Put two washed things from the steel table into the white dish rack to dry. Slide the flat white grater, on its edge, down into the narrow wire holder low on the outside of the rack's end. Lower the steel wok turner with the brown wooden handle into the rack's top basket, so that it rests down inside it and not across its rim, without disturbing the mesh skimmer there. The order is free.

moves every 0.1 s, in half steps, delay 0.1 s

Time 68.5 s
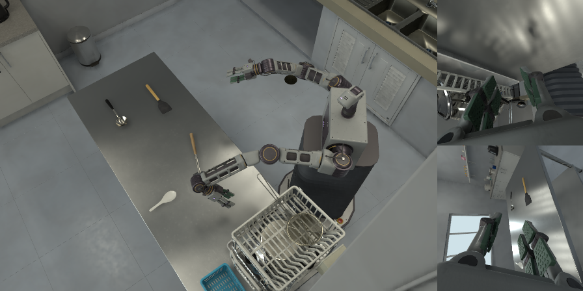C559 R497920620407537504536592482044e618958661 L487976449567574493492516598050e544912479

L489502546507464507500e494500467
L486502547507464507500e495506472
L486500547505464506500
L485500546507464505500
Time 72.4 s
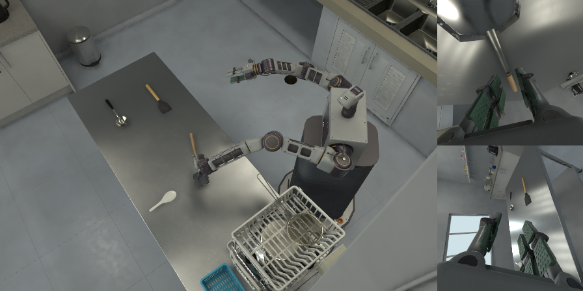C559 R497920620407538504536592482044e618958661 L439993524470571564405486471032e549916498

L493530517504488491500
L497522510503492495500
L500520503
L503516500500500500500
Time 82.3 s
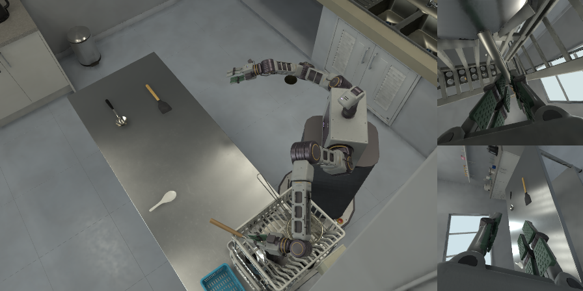C559 R497919619407538504536592483044e618958661 L514905368417547530462493408012e577850446

hold
L503500502
L502502501
L502502501
hold
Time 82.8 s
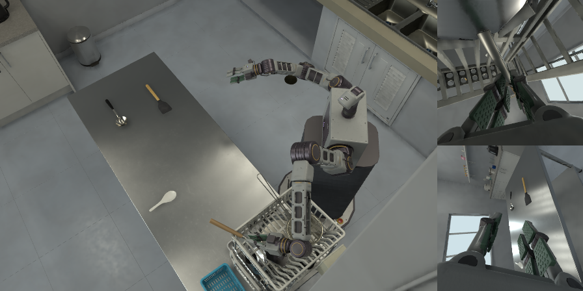C559 R497919619407538504536592483044e618958661 L514906368417547530463493407012e576851446

hold
hold
L504496501500500500522
hold
hold
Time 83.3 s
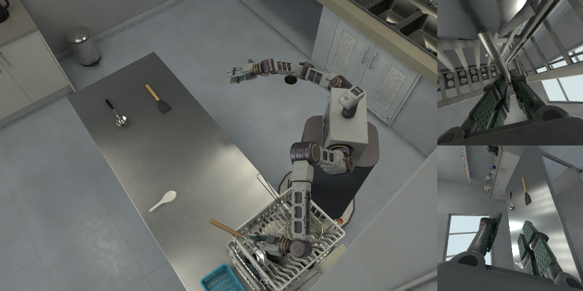C559 R497919619407538504536592483044e618958661 L514906368417547530463493407017e576851446

L503496502
hold
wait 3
L503488502
L506474502
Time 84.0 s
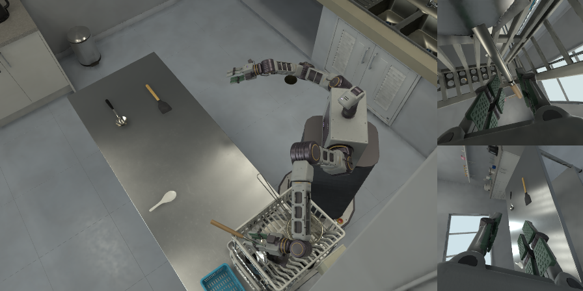C559 R497919619407538504536592483044e618958661 L514906368417547530463493407034e576851446

L510460503
L511452505
L511444513500500497500
L507436522497500493500e511486530
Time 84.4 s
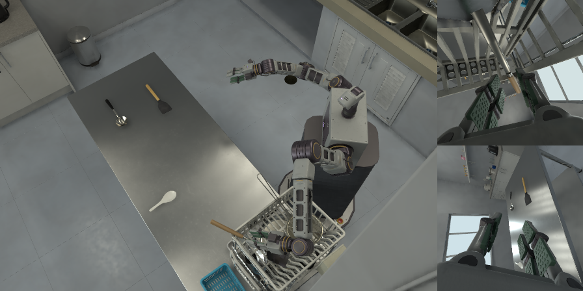C559 R497919619407538504536592483044e618958661 L516898369417547530463493407034e578848449

L505426531497500490500e513484541
L505416541495500489500e511484547
L505416541495500489500
L505424538497502490500
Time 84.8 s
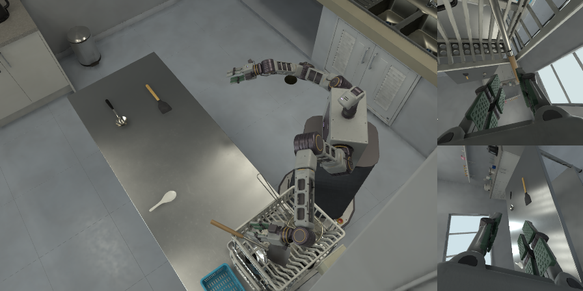C559 R497919619407538504536592483044e618958661 L516883375420553528462493408034e581845458

L505440528497502490500
L503456520
L503474510500500497500
hold
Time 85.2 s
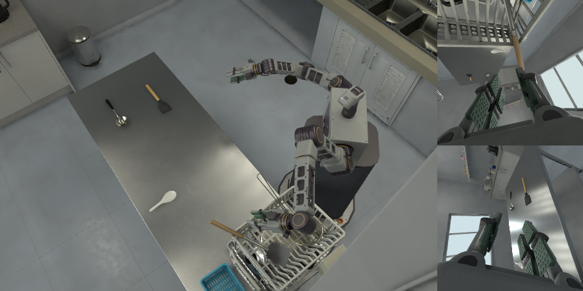C559 R497919619407538504536592482044e618958661 L517872381424558528461494408034e582844462

hold
hold
hold
hold
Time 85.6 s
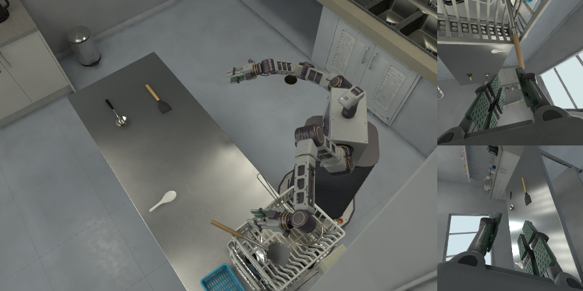C559 R497919619407538504536592482044e618958661 L517871381424558528461494408034e582844462

hold
hold
hold
hold
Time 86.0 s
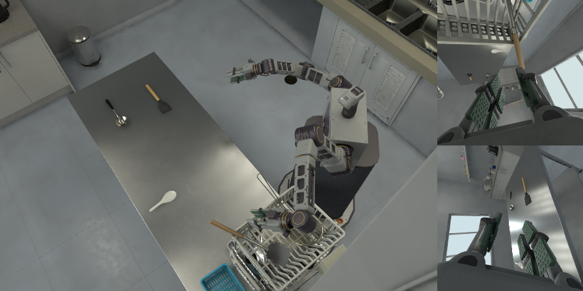C559 R497919619407538504536592482044e618958661 L517871381424558528461494408034e582844462

hold
hold
hold
hold
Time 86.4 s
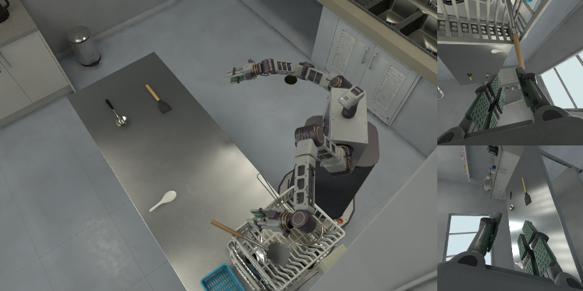C559 R497919619407538504536592482044e618958661 L517871381424558528461494408034e582844462

done
